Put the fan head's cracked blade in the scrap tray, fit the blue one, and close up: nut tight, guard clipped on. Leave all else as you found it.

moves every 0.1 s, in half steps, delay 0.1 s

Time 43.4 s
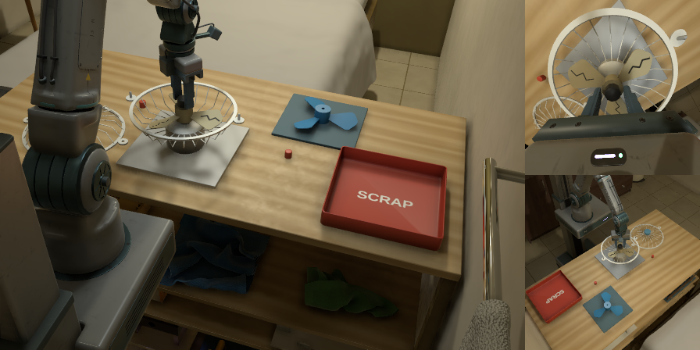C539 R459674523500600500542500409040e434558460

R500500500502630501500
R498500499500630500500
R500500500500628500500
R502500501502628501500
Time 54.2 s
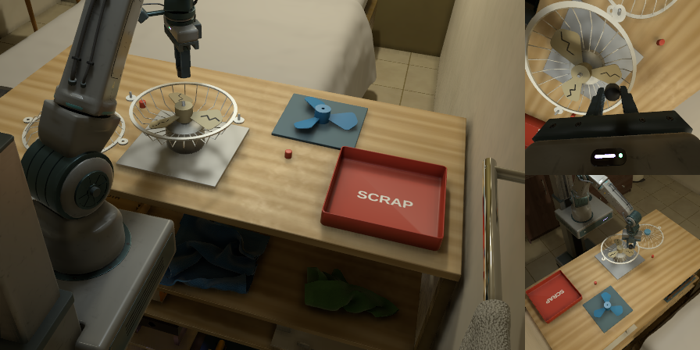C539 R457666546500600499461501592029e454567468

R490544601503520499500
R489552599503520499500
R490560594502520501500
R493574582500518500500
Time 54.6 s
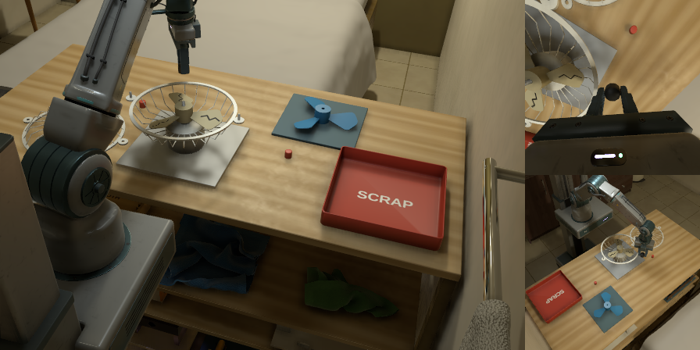C539 R455676566500600500474500597029e454582485

R494584570500518500500
R496594553501520498500
R496598538503520499500
R498586521503514499500
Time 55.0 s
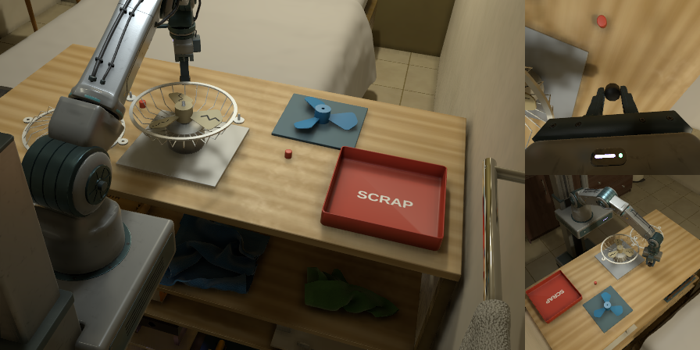C539 R453694577500600500487500599029e452598498

R500566507502510501500
R502544501
R500532500
R500516500
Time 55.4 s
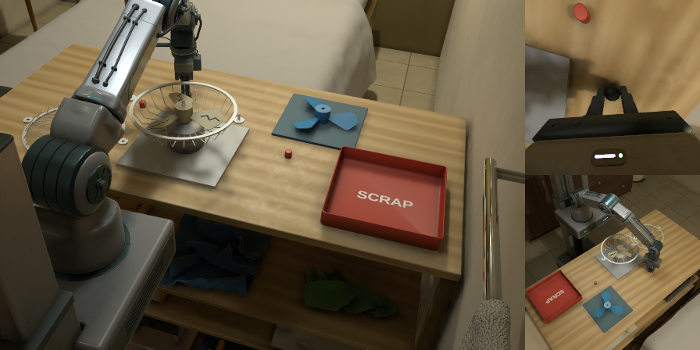C539 R454705578500600500492500600029e452604501

hold
hold
R498504499498500499517
hold
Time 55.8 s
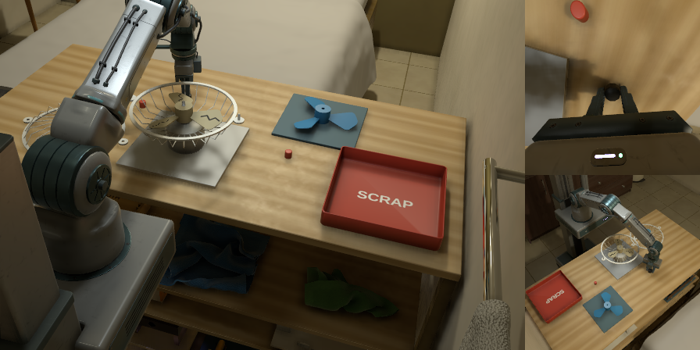C539 R453705579500600500492500600029e452604501

hold
hold
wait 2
R501470498
R501436498502506501500
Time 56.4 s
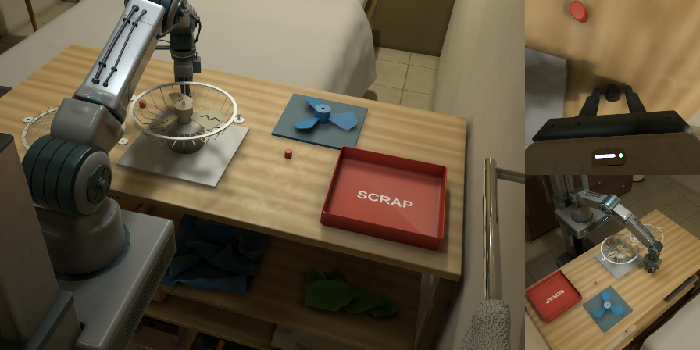C539 R453705578501600500492500600046e452604501

R502402494501536503500
R501392484501572506500
R502390465501596506500
R505398443502606504512
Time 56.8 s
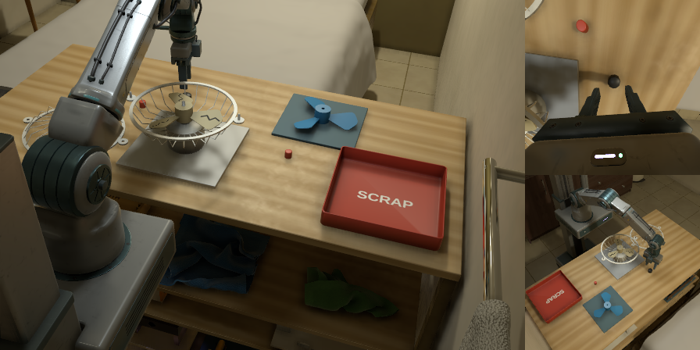C539 R454687576499600501523500597046e450590494

R507416421502608504500
R509436405504610505500
R512456392504610505500
R511468387505610503500
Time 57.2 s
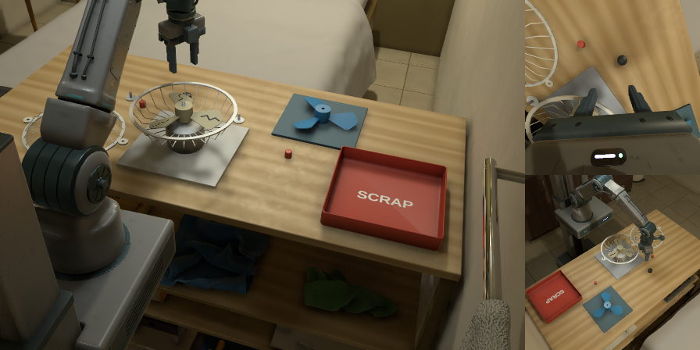C539 R455671560498600505583499555058e444571477

R510480384503610502500
R510484384503608502500
R512486385503606502500
R511492394504600501500
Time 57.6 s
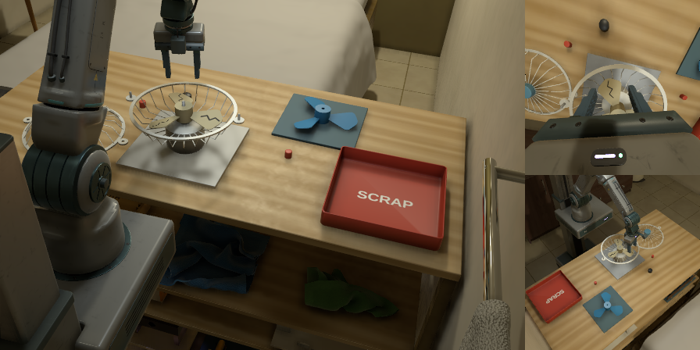C539 R458667537502600508599500483058e436558460

R509506419503582499500
R506518451501558498500
R505518479498530499500
hold
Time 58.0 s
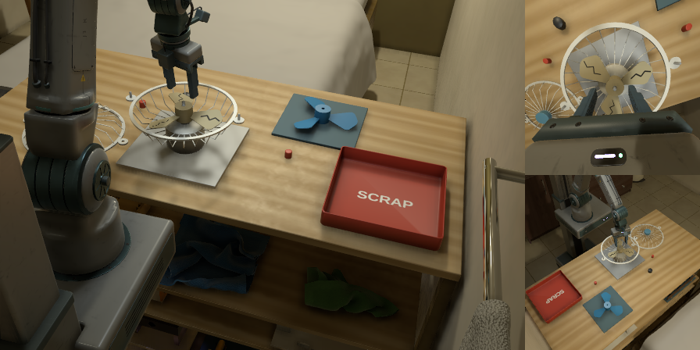C539 R459668523507599509578500437058e433555453

R501500498500502500500
R500500500
hold
hold
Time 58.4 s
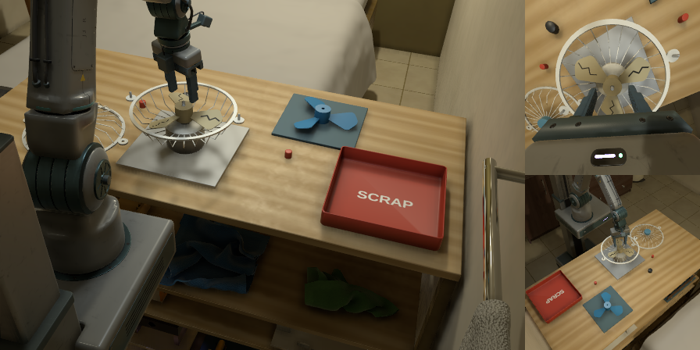C539 R459669522507599508576500435058e433555453

hold
R500518500
R500536500
R501546503
R501542503500498500500
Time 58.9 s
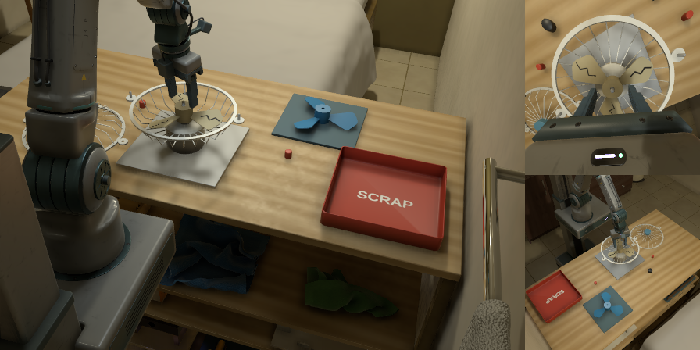C539 R459674523507599508576500435058e433556457

R500526500
hold
hold
R500498500500500500460
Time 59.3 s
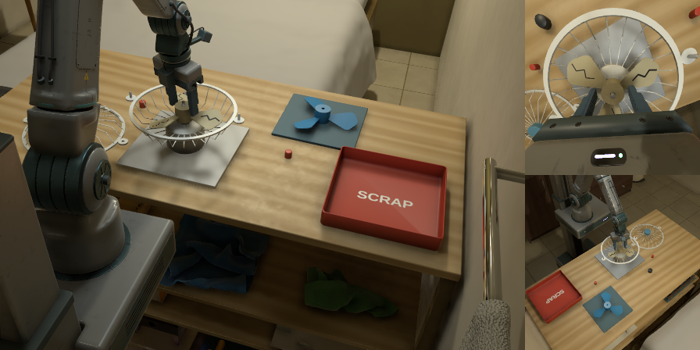C539 R459678523507599508577500436058e434557459

R500500500500500500460
R500500500500500500460
R500500500500500500490
R500500500500500500490
R500500500500500500490
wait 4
R500476500
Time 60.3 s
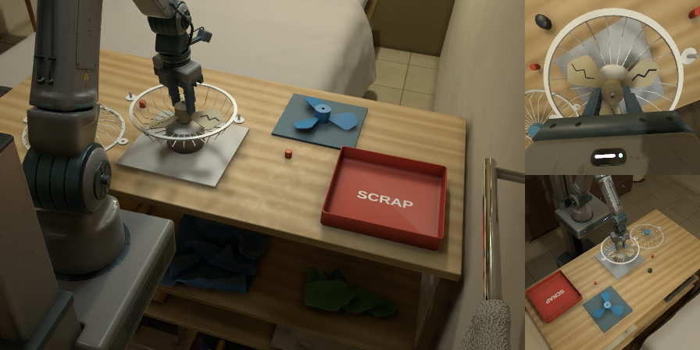C539 R459678523507599508577500436038e434557459

R500452500
R501432498
R501430498
R506422499
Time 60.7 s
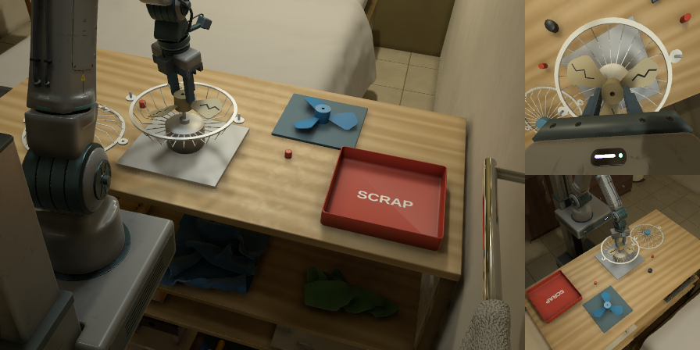C539 R459667522507599508577500436038e432554452

R512416496
R535426487
R562446476
R588474465
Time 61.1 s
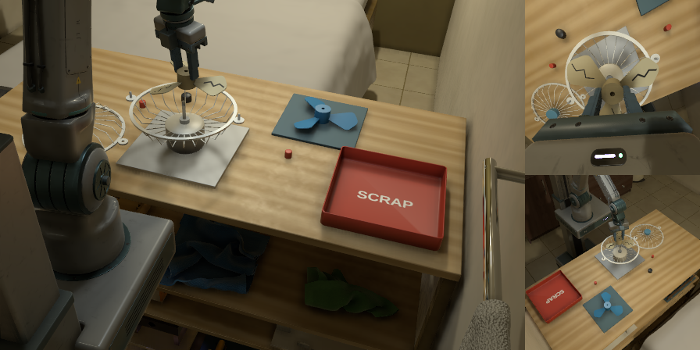C539 R466652520507599508577500436038e433552444

R603494461
R611512457
R611520457
R610524458
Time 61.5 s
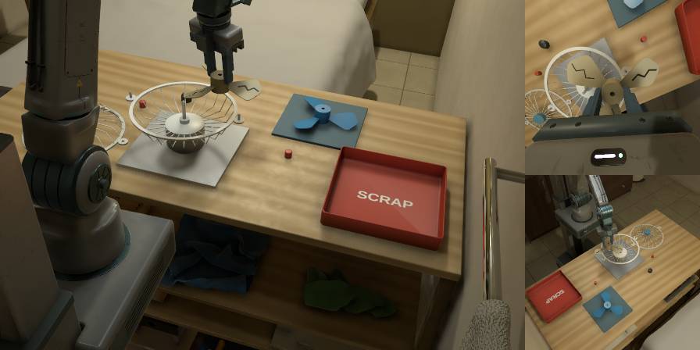C539 R487653512506599508577500436038e438552444

R610526458
R610528458498500499500
R608528457
R608526457
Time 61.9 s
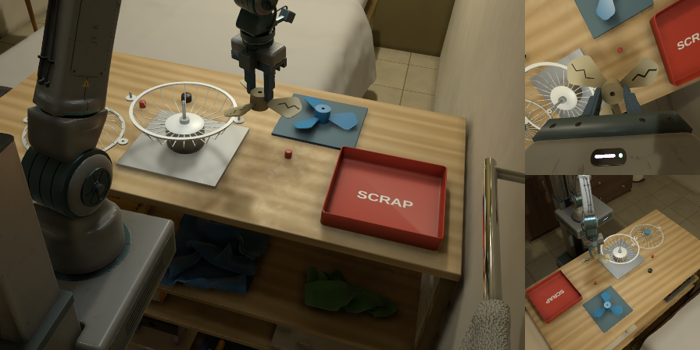C539 R509659504506599508577500436038e448556450

R608526457
R608528457
R608528457
R608526457
